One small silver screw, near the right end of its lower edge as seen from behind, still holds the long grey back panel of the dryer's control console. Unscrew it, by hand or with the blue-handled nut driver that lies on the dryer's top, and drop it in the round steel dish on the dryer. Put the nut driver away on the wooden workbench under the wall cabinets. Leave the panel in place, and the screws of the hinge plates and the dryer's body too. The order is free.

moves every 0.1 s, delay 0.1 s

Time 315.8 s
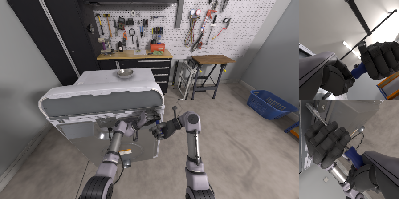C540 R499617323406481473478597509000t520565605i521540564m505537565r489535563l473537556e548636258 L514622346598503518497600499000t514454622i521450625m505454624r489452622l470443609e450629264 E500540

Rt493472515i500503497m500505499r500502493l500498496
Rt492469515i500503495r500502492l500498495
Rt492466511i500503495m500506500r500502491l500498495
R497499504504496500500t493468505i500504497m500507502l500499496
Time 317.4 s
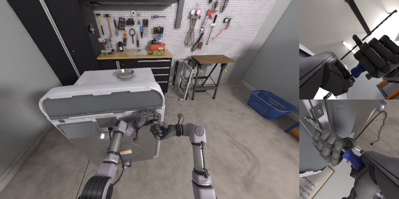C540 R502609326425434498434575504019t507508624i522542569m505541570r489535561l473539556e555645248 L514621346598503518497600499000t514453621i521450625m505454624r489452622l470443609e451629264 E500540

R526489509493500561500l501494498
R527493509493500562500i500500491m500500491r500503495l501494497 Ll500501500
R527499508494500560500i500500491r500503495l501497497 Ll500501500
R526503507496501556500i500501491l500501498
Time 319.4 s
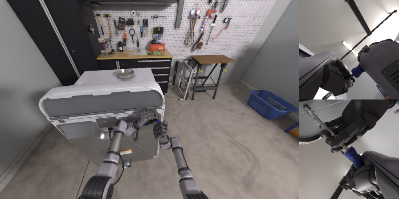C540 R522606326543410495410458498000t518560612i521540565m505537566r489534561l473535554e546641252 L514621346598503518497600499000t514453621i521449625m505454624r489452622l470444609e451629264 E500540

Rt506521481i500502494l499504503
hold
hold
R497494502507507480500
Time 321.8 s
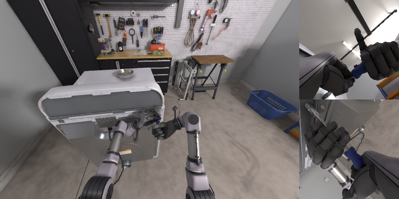C540 R499617323406480474477597508004t510519624i521538563m505537565r489534560l473535554e548636258 L514622346598503518497600500000t514454622i521450625m505454624r489453622l470443609e450629264 E500540

Ri501506501m500508503l500501496
Ri501507502r500504496l500502498 Ll500502500
hold
hold
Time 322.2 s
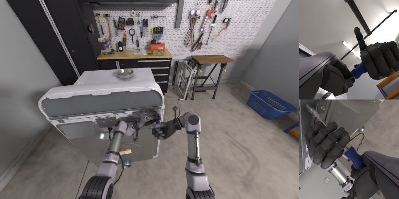C540 R499617323405480474478597509015t508508624i521540566m505537566r489534561l473537552e548636257 L514622346598503518497600500000t514454622i521450625m505454624r489453622l470443609e450629264 E500540

R497497508501505505500 Ll500503499
R499493512497515514500i500500491m500504496r500504498l500499505
R504488512493513531500i500500491m500503495r500505498l500499507
R510483511491507548500i500500491m500503494l500500508
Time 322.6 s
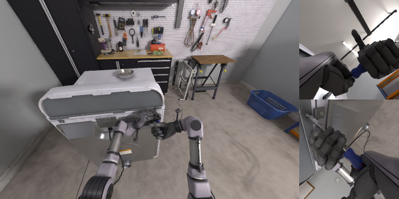C540 R499614325406467490466594509017t508508624i522542569m505538565r489535560l473536554e550640253 L514621346598503518497600500000t514453622i521450625m505454624r489452622l470443609e451629264 E500540

R520482510491503558500l500500505 Li498523487l500501500
R524485509492500559500m500505498r500505498l500501500
R525488509493500561500m500505499l500500494 Ll500501500
R526492508494501562500 Ll500502500
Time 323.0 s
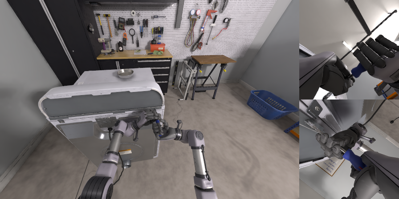C540 R508605328457410503410543500017t508508623i522542567m505539566r489537563l473536559e558648244 L514621346598503518497600500000t514453622i521450625m505454624r489452622l470444609e450629264 E500540

R527497508494501562500m500501497r500501494l500500495
R526502507497502557500m500500493r500502493l500500496
R520502501510506539500m500501492r500502491l500501496 Ll500502499
R512498496523511518500m500502492r500502491l500501498 Ll500503499
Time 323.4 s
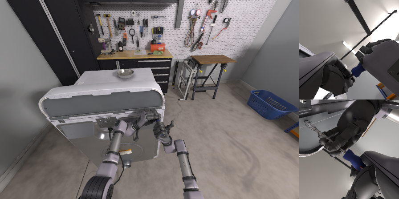C540 R521605329535407512406465500018t508508623i522542567m505539566r489536560l473536553e549648243 L514621346598503518497600500000t514453621i521449625m505454624r489452622l470445609e451629264 E500540

R509495497520510506500m500502491l500501501 Ll500502499
Ri500502494m500502492r500503496l500501502
hold
Ll500501500
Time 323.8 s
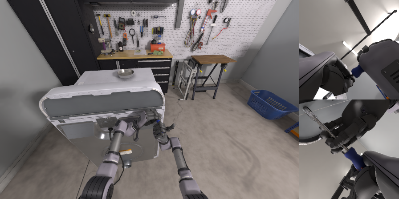C540 R522606327543410496410457498016t508508624i521540565m505538566r489534559l473536554e546641252 L514621346598503518497600500000t514453622i521449625m505454624r489452622l470444609e451629264 E500540

R507494502t500498500i500502497m500504497r500505500
Rt502514500i500503496r500506501
Rt505531500m500504497
Rt507536497m500503495l500502498 Ll500502500
Rt508538489i500502494m500502493r500504497l500502496
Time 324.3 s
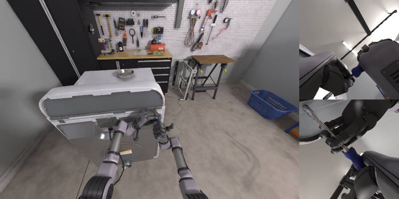C540 R522606326544410495410456497004t510522624i522541567m505539569r489536562l473536556e546641252 L514621346598503518497600500000t514453621i521449625m505454624r489452622l470444609e451629264 E500540

Rt509538481i500501493m500501491r500503496
Rt508531480i500500491m500500490r500503494l500500496 Ll500503499
Rt506523482m500501490r500502493 Ll500503499
Rt506521483m500501490l500499497
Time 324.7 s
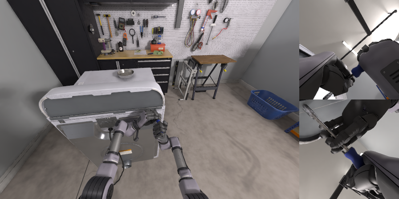C540 R522606326544410495410456497000t518560613i522541566m505539567r489535561l473537554e546641253 L514621346598503518497600500000t514453622i521449625m505454624r489452622l470445609e451629264 E500540

Rt506521482i500501492m500501490l500499498 Ll500502499
Rt506520482l500499500
hold
Ll500501500
R505494502506507497500 Ll500501500
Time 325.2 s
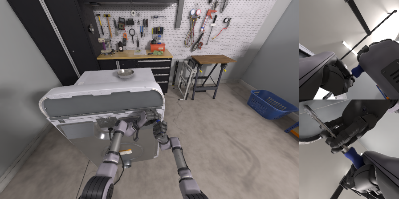C540 R522606326543410495410457498000t519563609i522541566m505538567r489534560l473535554e546641252 L514621346598503518497600500000t514453622i521449625m505454624r489452622l470445609e451629264 E500540

R497492502509506480500
R489490500512505461500 Ll500502499
R485493500514505451500
R483497500514504450500
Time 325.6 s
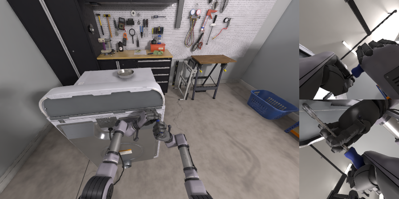C540 R516604325509401489400491496000t520563609i521541565m505537566r489534560l473535554e551642251 L514621346598503518497600500000t514453622i521449625m505454624r489452622l470445609e451629264 E500540

R481501500514504449500 Ll500501500
R481505501515504447500
R484510502515505446500t506521481i500504498m500506501r499506502l500502502
R485513502515504445500m500508503r499507504l499504503 Li498523488
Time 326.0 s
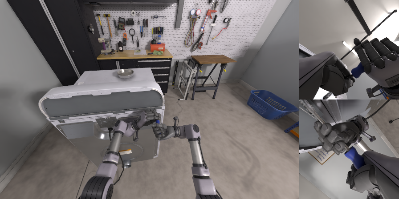C540 R505607323447419477417555496000t520562609i521539565m505535563r489532557l473535553e558641252 L514621346598503518497600500000t514453622i521450625m505454624r489452622l470444609e451629264 E500540

R488516503515503445500t506521480i500504497m500508503l499505503
R490517503515502448500i500503496m500508503r499506501l499505501
R492512504511500466500i500502495m500508503r500504497l500502499
Rt506519482i500502494r500502494l500499498
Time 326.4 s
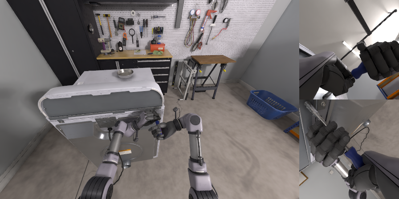C540 R499617323408474472471596507000t520565606i521540565m505538565r489536564l472540556e551637257 L514622346598503518497600500000t514454622i521450625m505454623r489453622l470443609e450630264 E500540

hold
R497500504506498497500
hold
hold
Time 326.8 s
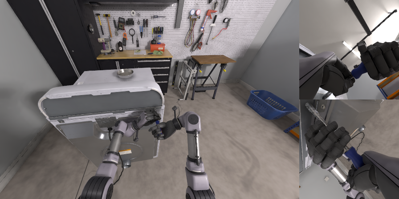C540 R499617323406480473477597508000t520565606i521540565m505538565r489535563l473538555e548636258 L514622346598503518497600500000t514454622i521450625m505454623r489453622l470443609e450629264 E500540

Rt501503501i500502498m500503498r500503495l501497500
Rt495472515i500503496m500504497r500502493l501496499
Rt494468515i500503495r500502492l501496499
Rt494466512i500502494m500506501r500502492l500498498
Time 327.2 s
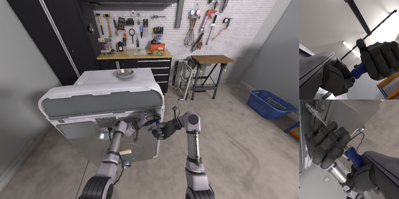C540 R499617323406480473477597509000t518550616i521539566m505536563r489534561l474535555e548636258 L514622346598503518497600500000t514454622i521450625m505454623r489453622l470443609e450629264 E500540

Rt494468505m500508503l500501498
Rt496475502i500503497m500508504r500503494l499503498
Rt497484500i500504498r500503496l499504500
Ri500505499r500504497l499505501
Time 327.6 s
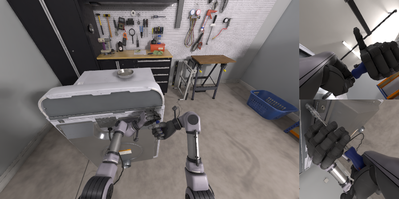C540 R499618323405481474478597509010t511512624i521538565m505536563r489534560l473535554e548636258 L514622346598503518497600500000t514454622i521450625m505454623r489453622l470443609e450629264 E500540

Ri500505499m500508504l499505501
hold
hold
R498496509501506505500
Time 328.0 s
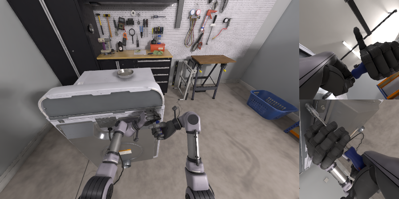C540 R499618323405481474478597508016t510508624i521541568m505537566r489535562l473539555e548636258 L514622346598503518497600500000t514454622i521450625m505454623r489453622l470443609e450629264 E500540

R500493513497515514500
R504487513494514531500
R510482512491509548500i500501493m500503496r500504497l501495499
R519482511491503557500i500500491m500502494r500504496l501494498 Li498523487
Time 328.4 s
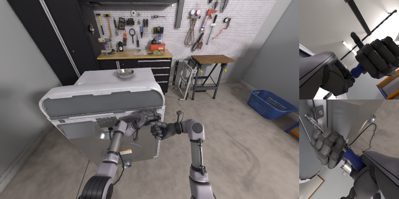C540 R500612326413451494450587507017t510508624i521542570m505538567r489535561l472540554e552642251 L514621346598503518497600500000t514454622i521450625m505454624r489452622l470444609e451629264 E500540

R524485510492501560500m500502493l501494497 Lr501507496l500501500
R526489510493500560500m500502493r500503495l501495498
R526493509494500561500m500503494l500498500
R526497509494501561500m500503495l500502502 Ll500502499
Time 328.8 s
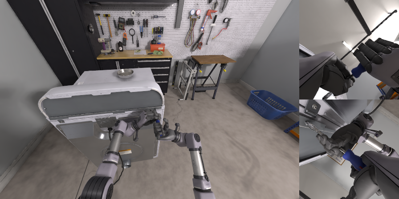C540 R512604328478403507402522499017t510507624i521541567m505538565r489535559l474532552e557649243 L514621346598503518497600500000t514453622i521450625m505454624r489453622l470444609e450629264 E500540

R526502508497502557500
R519502502511506539500m500505502r500504499l499506502 Ll500501500
R510497496523511518500m500507501l499506502 Lr500506497
R508494497521510507500m500506500r500505498l499505501
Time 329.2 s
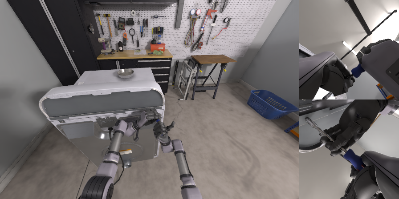C540 R522606328539408504408461500018t510508624i522541567m505540567r489536562l473537556e547646246 L514621346598503518497600499000t514453622i521449625m505454624r489452622l470444609e451629264 E500540

Rm500504496r500504496l499503498 Ll500502499
Ri500501494m500502493r500502493l500501494 Ll500502499
Rm500500490r500501491l500499494
Ri500502498m500500495r500502495l501497497 Ll500501500
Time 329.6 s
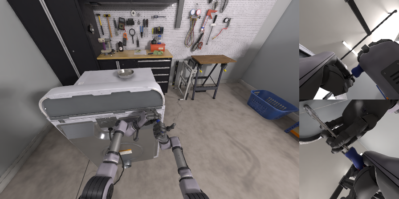C540 R522606327543410495410457497018t510508624i521540565m505540567r489536562l473538556e546640253 L514621346598503518497600500000t514453622i521449625m505454624r489452622l470445609e451629264 E500540

Rt502515500i500504497m500502493r500503494l501496497 Ll500501500
Rt505531500i500504498m500502493 Ll500501500
Rt507537496r500503494
Rt508538490m500502492l500501497
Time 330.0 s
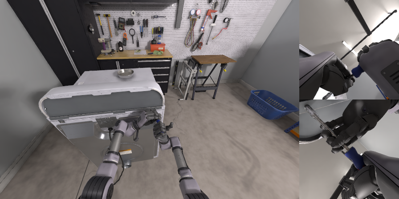C540 R522606327543410495410457498000t513529625i521541565m505538566r489534561l474534554e546641253 L514621346598503518497600500000t514453622i521449625m505454624r489452622l470444609e451629264 E500540

Rt508537481i500503496l499503498
Rt507531480r500503496l499504499
Rt506523480i500503495m500502493r500504496l499504500
Rt506521481i500502494 Ll500502500
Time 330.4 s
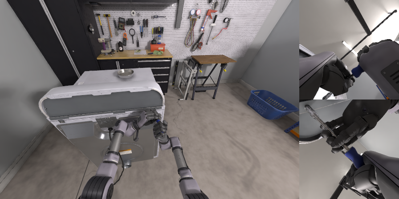C540 R522606327543410495410457498000t520561613i522541565m505538566r489535561l473537554e546641252 L514621346598503518497600500000t514453622i521449625m505454624r489452622l470444609e451629264 E500540

Rt505520481i500501493
Rt505519482l500501500
Ll500503499
Ll500503499
R504495503505507497500
R496493503508506480500
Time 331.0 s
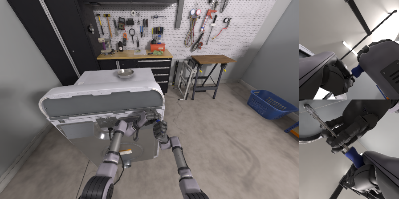C540 R522606326543410495410457498000t521564608i522541565m505538566r489535562l473537555e546640253 L514621346598503518497600500000t514453622i521449625m505454624r489452622l470445609e451629264 E500540

R487491501511505461500
R484493501513505452500
R481497501514505449500
R481502501513504449500
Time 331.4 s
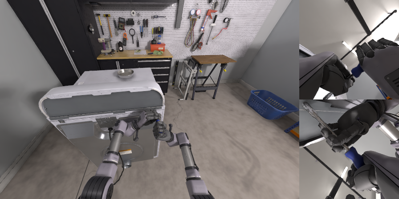C540 R515604325501401487400499495000t521563608i522541564m505537565r489535561l473537555e554642252 L514621346598503518497600500000t514453622i521449625m505454624r489452622l470445609e451629264 E500540

R482507502513504447500
R483510503514503446500t505520481i500503499m500506501r500504497l500498500
R481514503514502446500i500504498m500508504r500503495l501496500
R485517503514501446500t505520481r500503494l501496499 Li498523488
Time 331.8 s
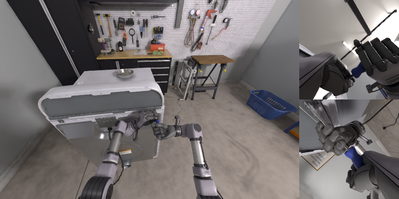C540 R504608323438425477423564499000t521563607i521540564m505537562r489535562l473537555e558641253 L514621346598503518497600500000t514454622i521450625m505454623r489453622l470445609e450630264 E500540

R489518504513499449500i500504497r500502493
R493511505509498467500t505520481i500503496m500508503r500502492l500500497 Li498522488
Rm500508504r500502492l499503496
Ll500502499
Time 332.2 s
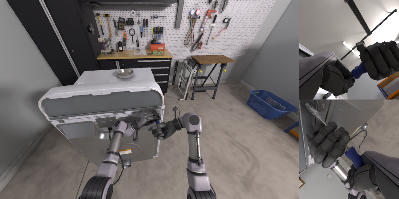C540 R499617323406477474474596508000t521564606i521540564m505537563r489535561l474534555e549637257 L514622346598503519497600500000t514454622i521450625m505455623r489452622l470444609e450629264 E500540

hold
Rt500503501i500503498m500505500r500504498l500500502
Rt492472515m500506501l500500503 Ll500501500
Rt492469515i500504497m500507502l500501504 Ll500501500
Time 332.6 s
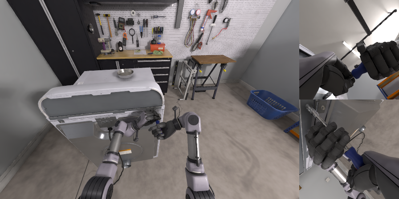C540 R499617323405479475477597509000t521563607i521539564m505537563r489535561l473536553e548637257 L514622346598503519497600500000t514454622i521450625m505455623r489452622l470444609e450629264 E500540

Rt492466511i500503496m500508503
Rt494468505i500504497
Rt495475502i500504498m500508504r500504496l500502499 Ll500502499
Ri500505499l500502496
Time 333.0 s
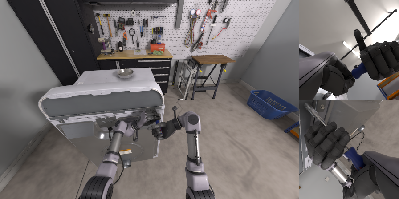C540 R499617323406479474477597508000t511524623i521539564m505537564r489535561l473536557e548636258 L514622346598503518497600500000t514454622i521450625m505455623r489452622l470443609e450629264 E500540

Rr500503495l500502494
Ri501505499m500508503l500501494 Ll500501500
hold
Rt500499500i500502495m500504497r500504498l500499502
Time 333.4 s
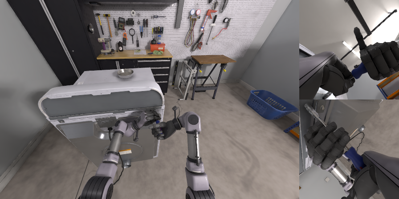C540 R499617323405480475477597508015t508509624i521540567m505537566r489534560l473537553e548636258 L514622346598503518497600500000t514454622i521450625m505455623r489452622l470443609e450629264 E500540

Ri500502494m500502493r500505499l500498504 Ll500501500
Ri500501493m500500490r499506501l500498506
R498499505504497500500i500501493m500500490r499506502l500500505 Ll500502500
R499496509502505505500i500501493m500500490r499507502l500502502
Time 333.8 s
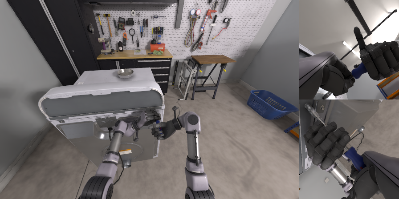C540 R499617323405481475478597508016t508508624i521540566m505538569r489534559l474535556e548636258 L514622346598503518497600500000t514454622i521450625m505455623r489452622l470443609e451629264 E500540

R501493513498514514500m500500490r499507503l499503498
R506487513494514532500 Ll500503499
R513481512492509548500i500504497m500506502r500504497l500500495 Ll500503499
R520480510493504557500m500507504r500503494l500500494
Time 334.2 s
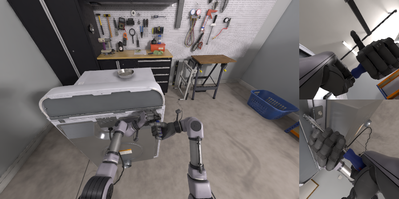C540 R499614326409458492458590506015t508508624i521539566m505536561r489536562l473537557e552642251 L514621346598503518497600500000t514454622i521450625m505455623r489452622l470444609e451629264 E500540

R524484509494502559500m500508503r500502492l500500494 Li498523487l500501500
R525489509494501560500i500502495m500508503r500502491l500500495
R526493509494501561500i500501492m500506500l500500499
R526498509494501561500i500500491m500504496l500500503
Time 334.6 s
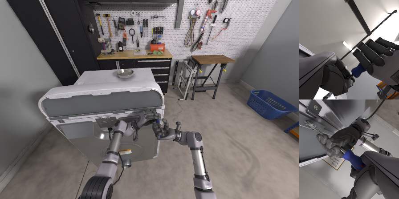C540 R510605328468405505405532500019t508508624i522542568m505541568r489535558l473536550e557649243 L514621346598503518497600500000t514453622i521450625m505454623r489452622l470444609e450629264 E500540

R526502508497502557500
R519501502511505539500i500502497m500496493r500505502l500501504
R510497497524511518500i500503497r499507503l500502504 Ll500502499
R507495498520511506500r499507503l499503503
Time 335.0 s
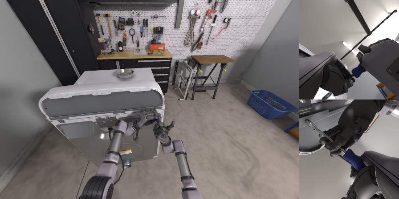C540 R522605329538408509408462500019t508508624i521540566m505543570r489534558l473535554e547646246 L514621346598503518497600499000t514453622i521449625m505454623r489452622l470444609e451629264 E500540

R507495501511508502500i500502495m500499495r499506501l499503500 Ll500501500
Ri500501494m500499494r500504497l500502496
Ri500501492m500499494r500502494l500500493
Rt500499500m500501492r500501491l500499494 Ll500502500
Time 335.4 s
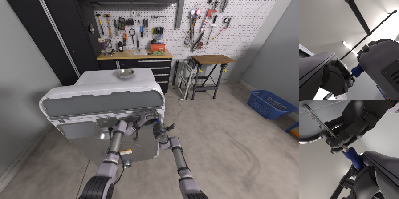C540 R522606326544410495410456498017t508508624i522541567m505538567r489537565l473538557e546641253 L514620346598503518497600500000t514453621i521449625m505454624r489452622l470445609e451629264 E500540

Rt503514500i500500491m500503494r500501490l500498495
Rt505530499m500504497r500501490l500498495
Rt507536496m500506501r500501490l500498497 Ll500503499
Rt508537491i500502494m500508504r500502492l500499499 Ll500503499
